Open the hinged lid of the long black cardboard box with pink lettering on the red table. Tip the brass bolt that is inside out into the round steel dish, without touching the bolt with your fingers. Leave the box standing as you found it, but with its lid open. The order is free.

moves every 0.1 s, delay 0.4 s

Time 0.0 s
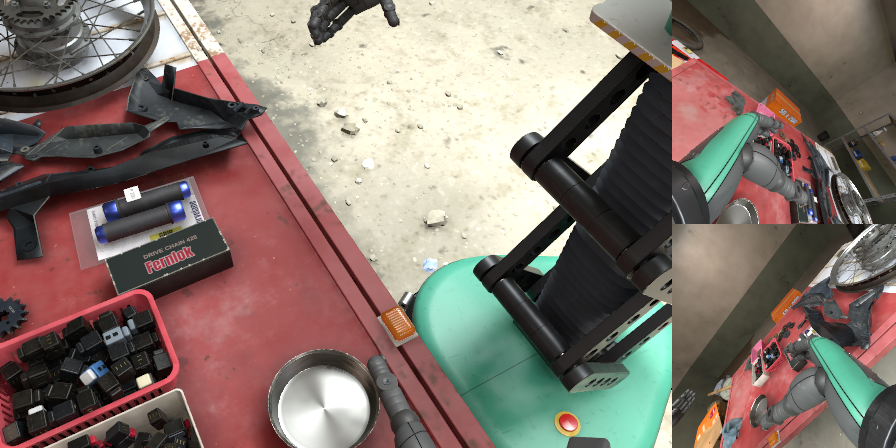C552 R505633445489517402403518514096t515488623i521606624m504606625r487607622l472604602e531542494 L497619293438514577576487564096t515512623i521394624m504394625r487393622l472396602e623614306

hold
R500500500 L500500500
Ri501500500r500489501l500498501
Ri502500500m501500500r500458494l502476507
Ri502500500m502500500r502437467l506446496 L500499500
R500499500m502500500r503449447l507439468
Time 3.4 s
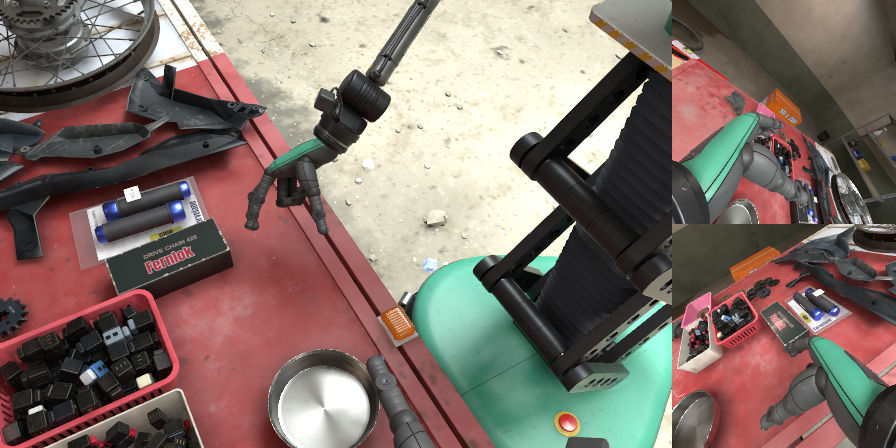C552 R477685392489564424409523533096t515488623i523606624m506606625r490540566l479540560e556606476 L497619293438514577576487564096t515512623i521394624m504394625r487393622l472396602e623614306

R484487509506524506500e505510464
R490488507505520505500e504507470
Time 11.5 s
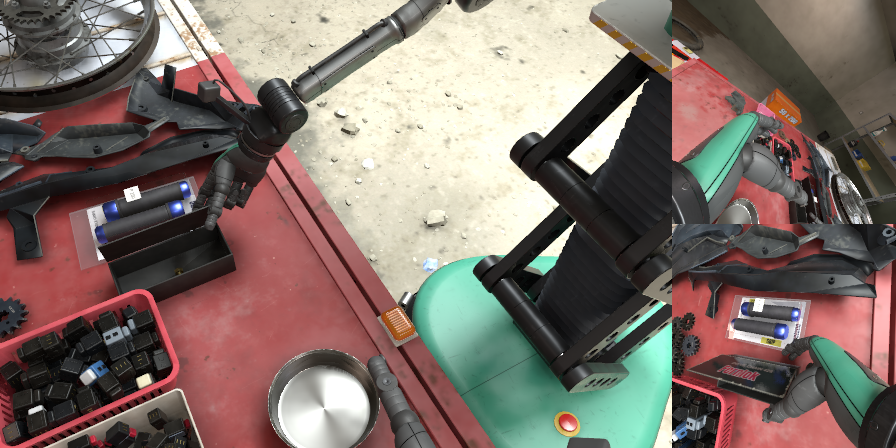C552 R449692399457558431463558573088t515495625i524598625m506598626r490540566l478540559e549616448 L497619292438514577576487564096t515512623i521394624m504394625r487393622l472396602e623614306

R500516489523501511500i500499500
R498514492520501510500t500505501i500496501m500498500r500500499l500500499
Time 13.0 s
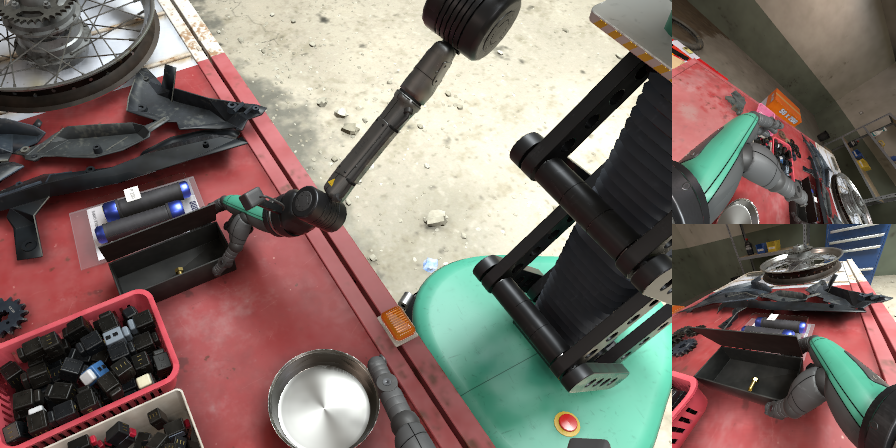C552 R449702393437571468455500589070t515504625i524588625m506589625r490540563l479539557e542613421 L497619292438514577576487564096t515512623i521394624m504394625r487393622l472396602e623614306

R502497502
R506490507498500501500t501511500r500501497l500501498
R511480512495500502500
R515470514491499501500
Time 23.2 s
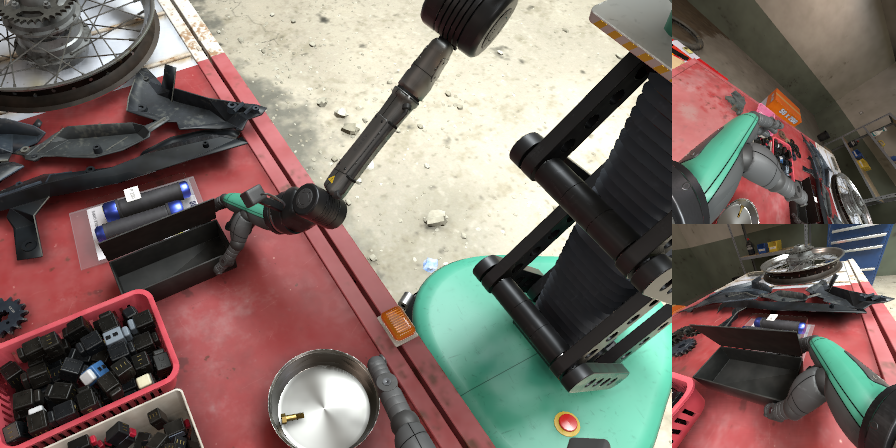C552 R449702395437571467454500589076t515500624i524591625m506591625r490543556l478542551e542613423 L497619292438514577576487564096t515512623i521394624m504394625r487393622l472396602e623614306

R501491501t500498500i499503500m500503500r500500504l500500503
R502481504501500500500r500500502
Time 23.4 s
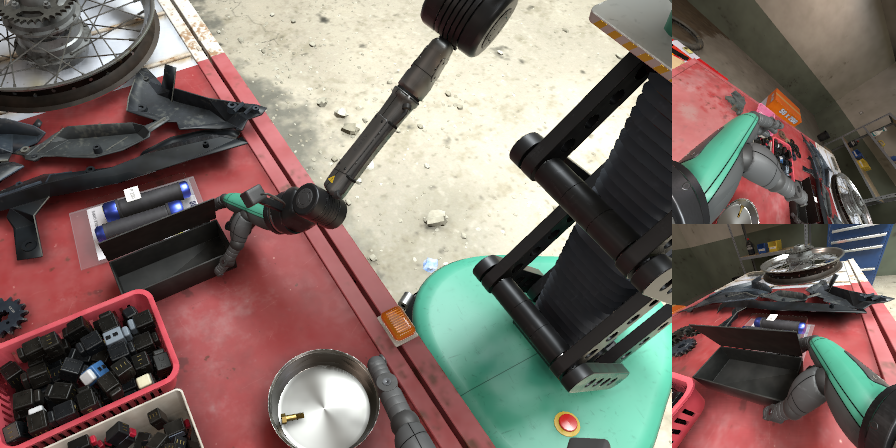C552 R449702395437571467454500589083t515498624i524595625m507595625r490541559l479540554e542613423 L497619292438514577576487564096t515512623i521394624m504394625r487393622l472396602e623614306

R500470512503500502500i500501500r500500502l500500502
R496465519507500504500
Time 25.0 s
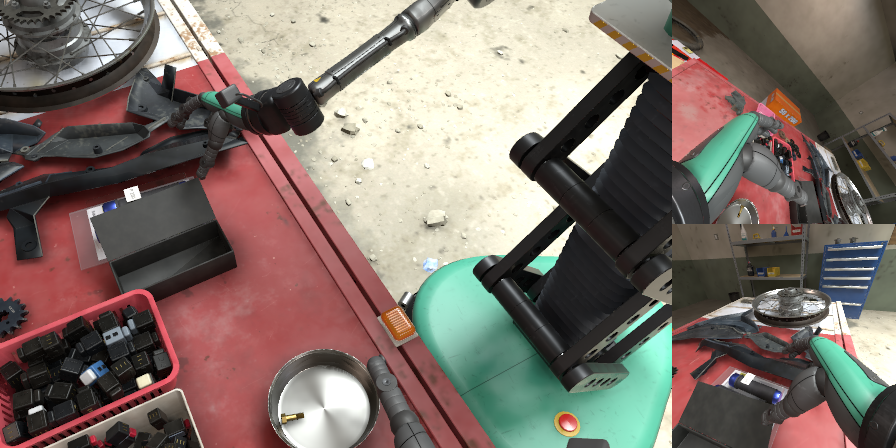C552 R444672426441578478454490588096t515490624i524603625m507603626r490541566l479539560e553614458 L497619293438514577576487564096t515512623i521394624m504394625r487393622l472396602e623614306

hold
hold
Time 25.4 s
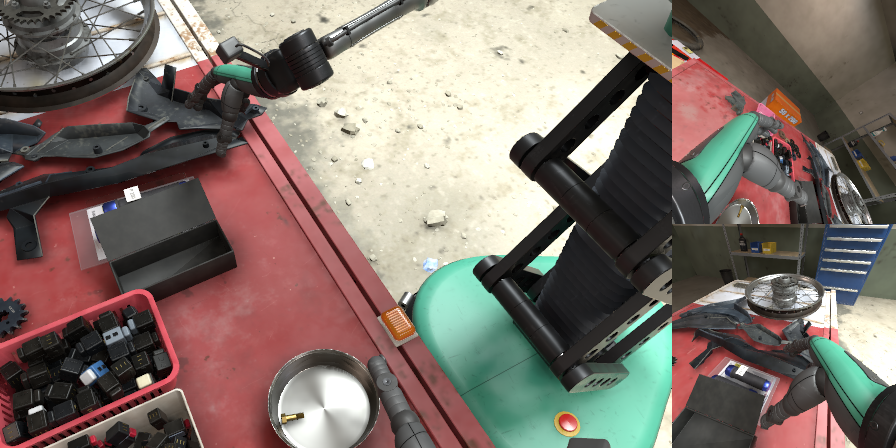C552 R450666426449582474453500589096t515488623i524606624m507606626r490541566l479539560e556613463 L497619292438514577576487564096t515512623i521394624m504394625r487393622l472396602e623614306

hold
R500499500
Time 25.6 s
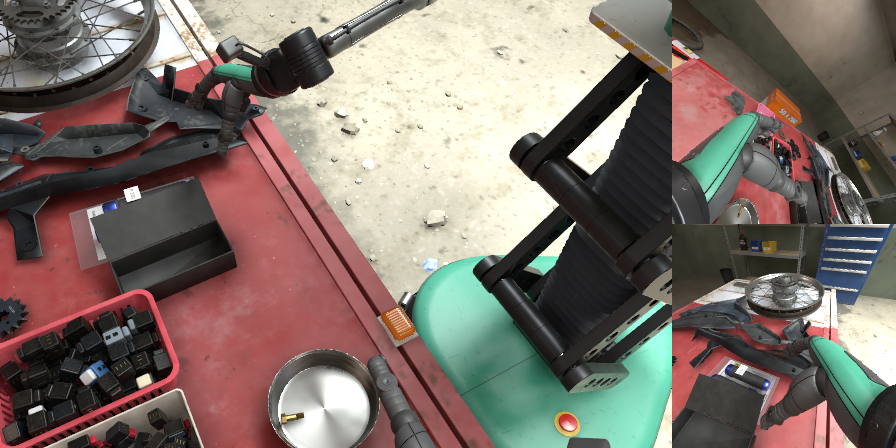C552 R450666426450582474453500588096t515488623i524606624m507606626r490541566l479539560e556613464 L497619293438514577576487564096t515512623i521394624m504394625r487393622l472396602e623614306

hold
hold
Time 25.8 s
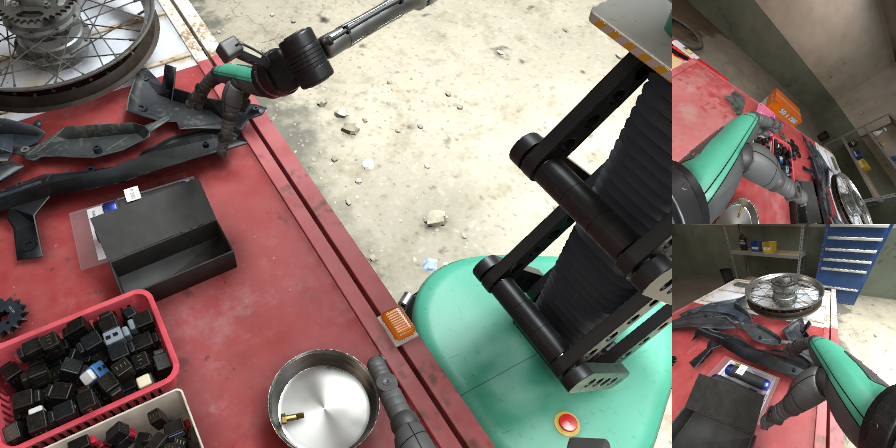C552 R450666426449582474453500588096t515488623i524606624m507606626r490541566l479539560e556613464 L497619293438514577576487564096t515512623i521394624m504394625r487393622l472396602e623614306

hold
hold
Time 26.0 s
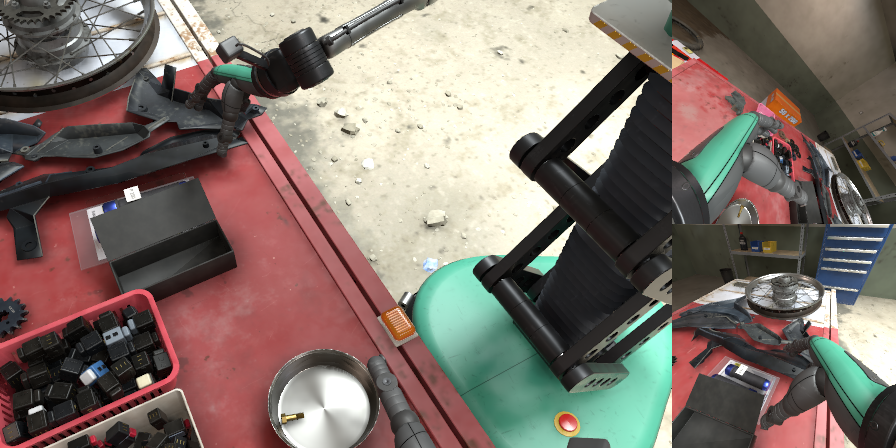C552 R450666426449582474453500589096t515488623i524606624m507606626r490541566l479539560e556613464 L497619292438514577576487564096t515512623i521394624m504394625r487393622l472396602e623614306

hold
hold
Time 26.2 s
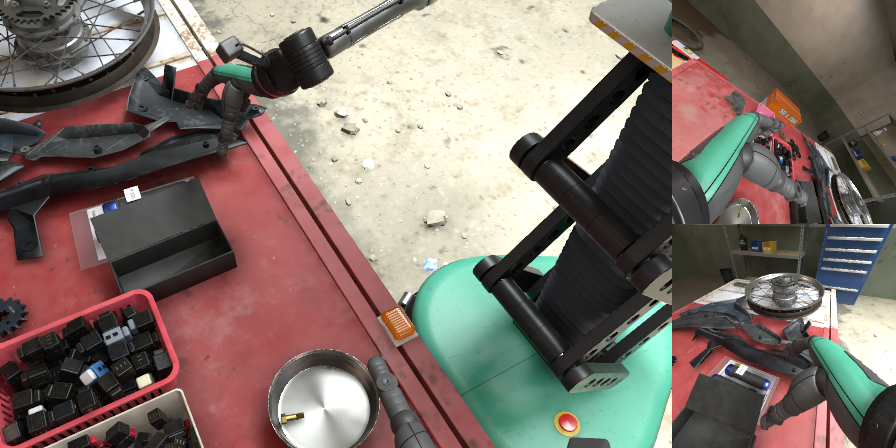C552 R450666426449582474453500589096t515488623i524606624m507606626r490541566l479539560e556613464 L497619292438514577576487564096t515512623i521394624m504394625r487393622l472396602e623614306

done
